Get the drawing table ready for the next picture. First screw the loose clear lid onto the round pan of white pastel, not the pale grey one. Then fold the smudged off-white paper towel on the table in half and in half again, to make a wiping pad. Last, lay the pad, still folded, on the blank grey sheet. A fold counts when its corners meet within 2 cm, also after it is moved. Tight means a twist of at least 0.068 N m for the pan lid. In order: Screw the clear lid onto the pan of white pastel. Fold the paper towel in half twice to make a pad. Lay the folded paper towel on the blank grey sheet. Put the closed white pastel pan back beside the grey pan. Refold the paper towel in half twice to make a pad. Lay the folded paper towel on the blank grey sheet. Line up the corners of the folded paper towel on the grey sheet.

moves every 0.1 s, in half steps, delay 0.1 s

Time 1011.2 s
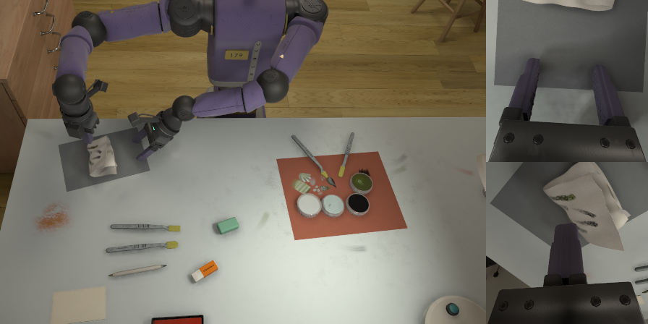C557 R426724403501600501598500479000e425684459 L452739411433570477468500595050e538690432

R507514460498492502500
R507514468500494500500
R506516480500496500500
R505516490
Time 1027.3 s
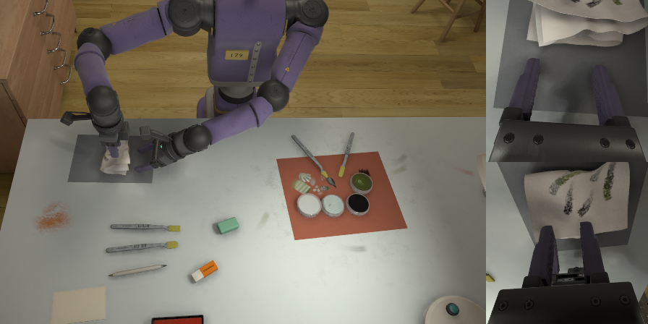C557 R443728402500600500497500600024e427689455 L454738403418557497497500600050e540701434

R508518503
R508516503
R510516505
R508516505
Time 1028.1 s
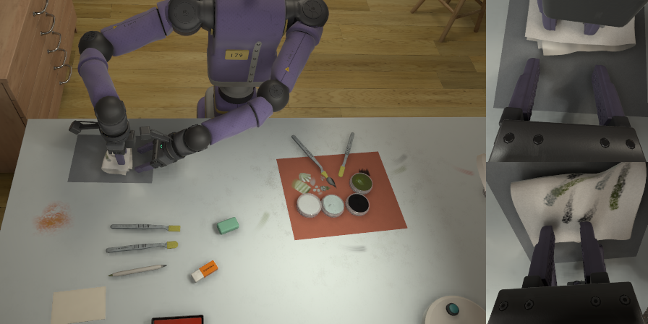C557 R445736402500600500497500600024e427691455 L454738403418557497497500600050e540701434

R504504502
hold
R502500502
hold
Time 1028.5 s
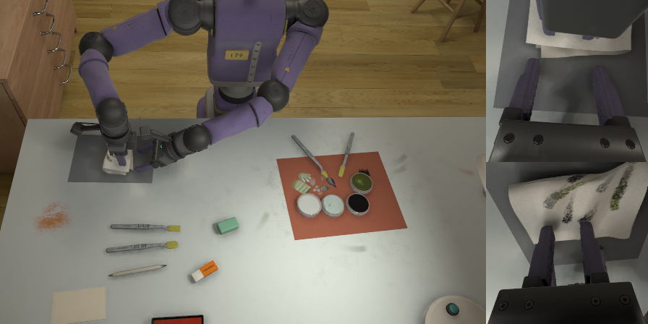C557 R446736402500600500497500600024e427692455 L454738403418557497497500600050e540701434

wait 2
R502500502
R502504502
R502508502
R502508502
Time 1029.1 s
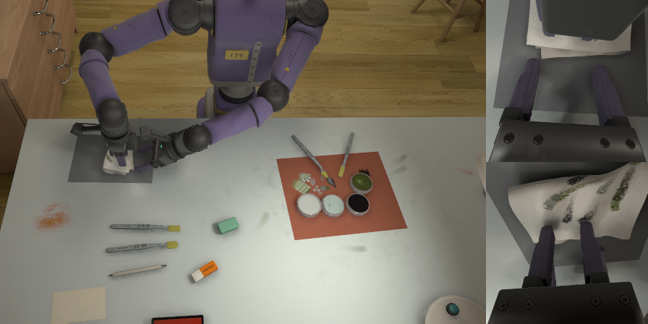C557 R446737402500600500497500600024e428692455 L454738403418557497497500600050e540701434

R502508504
R500506504
hold
R502500502
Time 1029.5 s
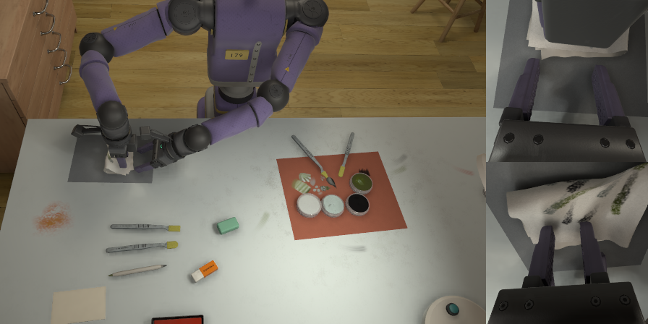C557 R445739402500600500497500600024e428692455 L454738403418557497497500600050e540701434

hold
hold
R502496502
R502494502
R502490502
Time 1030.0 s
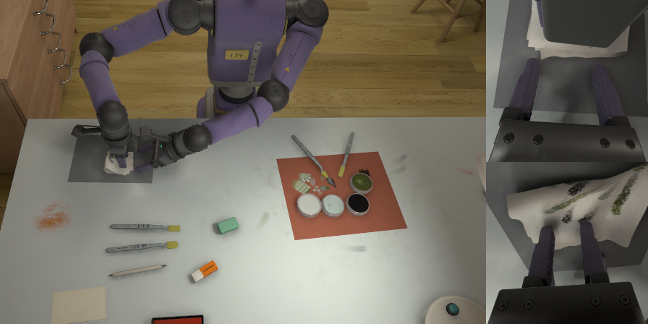C557 R446739402500600500497500600024e428692455 L454738403418557497497500600050e540701434

R502484502
R502482502
R500480502
R500476504
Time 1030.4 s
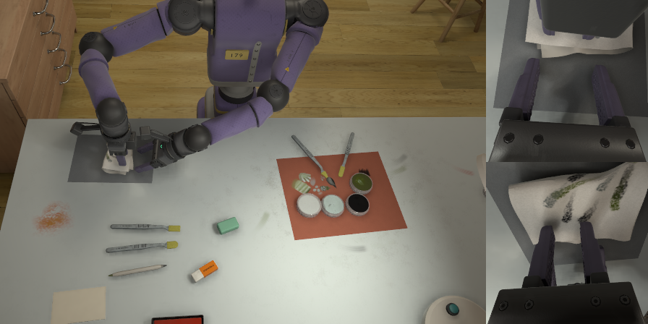C557 R445735402500600500497500600024e427691455 L454738403418557497497500600050e540701434

R497474506
R494470505
R492468505
R491468507
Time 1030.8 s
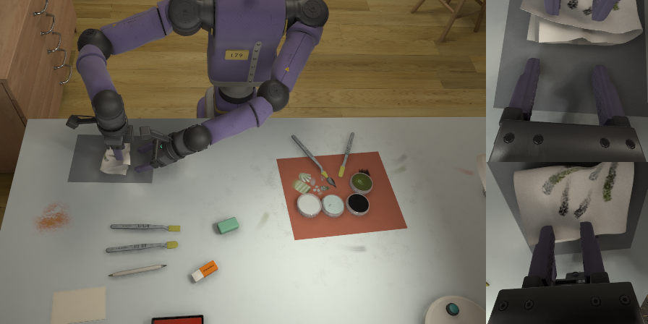C557 R444729403500600500497500600024e427689456 L454738403418557497497500600050e540701434

R489466507
R481470508
R471476512
R457482514
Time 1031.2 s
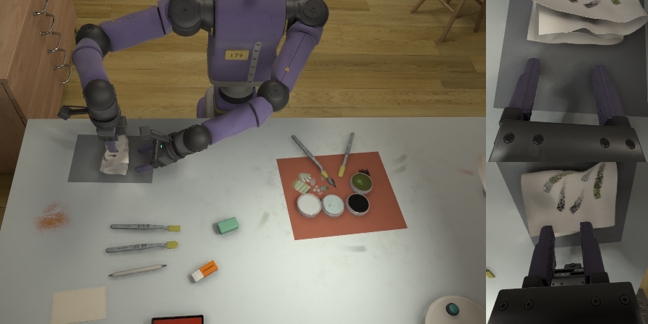C557 R439723404500600500497500600024e426686458 L454738403418557498497500600050e540701434

R444488517
R442490517
R446490515
R461494513
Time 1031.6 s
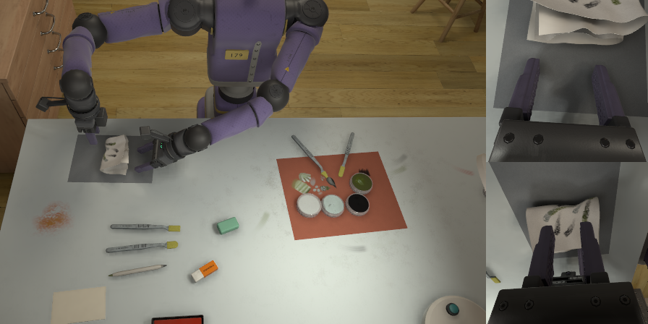C557 R427720407500600500497500600024e424683463 L454738403418557497497500600050e540701434

R475496510
R489496507
hold
hold
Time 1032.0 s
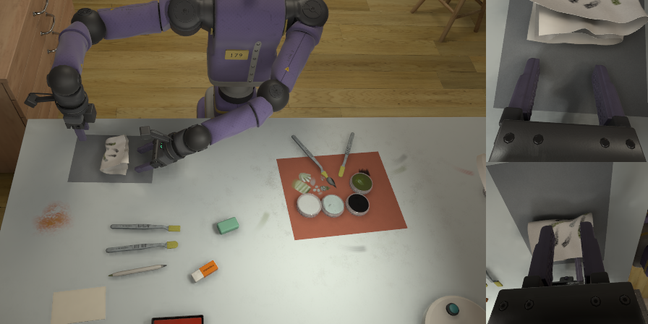C557 R423720408500600500497500600024e423682464 L454738403418557497497500600050e540701434

R503502492500500500504
R506506480500500500513
R509512467
R510516453498500500510
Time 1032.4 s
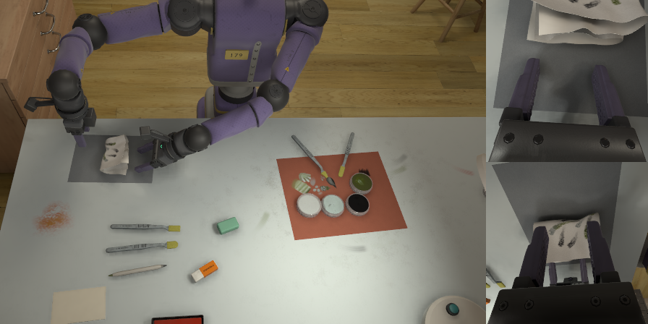C557 R424722403500600501497500600037e425685459 L454738403418557497497500600050e540701434

R511520447
R512518449500500502504
R509512463
R506508476
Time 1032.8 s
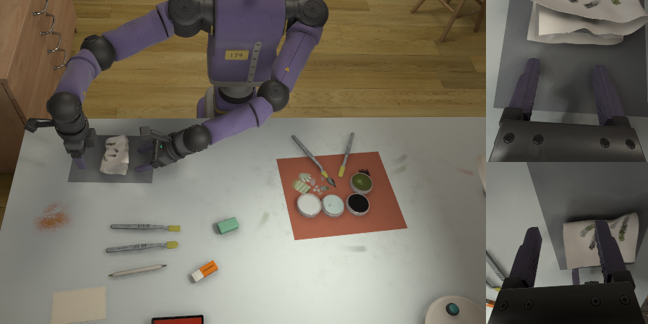C557 R425726392500600501497499600051e431689447 L454738403418557498497500600050e540701434

R505502490
hold
hold
hold
R501504510498500498504 L507496507
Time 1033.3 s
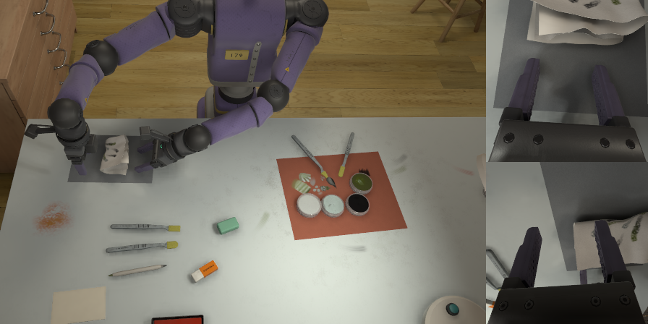C557 R426726391500600500497500600051e432690446 L454738403418557497497500600050e540701434

R502510518499502494500 L513492507500500496509
R504516528501502490500 L523490512499500492500
R505522539501502486500 L533490515499500490500
R506526545499502484500 L533496515501500490500
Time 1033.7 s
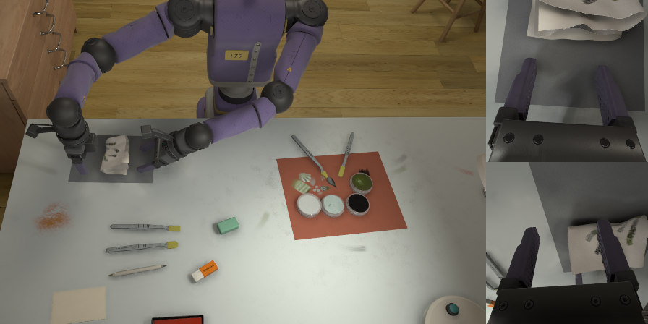C557 R426729395506600500498500600055e429690452 L458737404420560497497500600059e546698431

R506526545499500484500 L527504512501500492500
R507524535501500488500 L517506510
R508524523501502492500 L508504505
R507522515
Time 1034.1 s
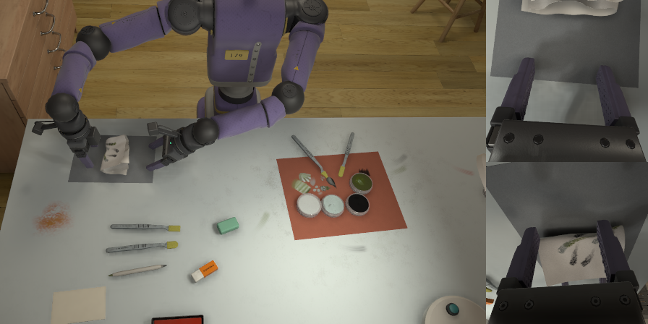C557 R427736403516599500498500600055e425689459 L462738405423564497497500600059e549697430

R507516509500500498500 L502500504
R505512506
R506506504
R506502503
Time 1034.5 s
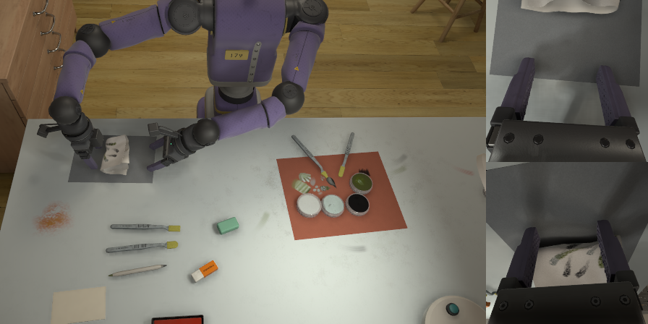C557 R428739404518598500499500600055e425689460 L462738405423564497497500600059e549698430

R508500503
R512498505
R518498506
R520498504
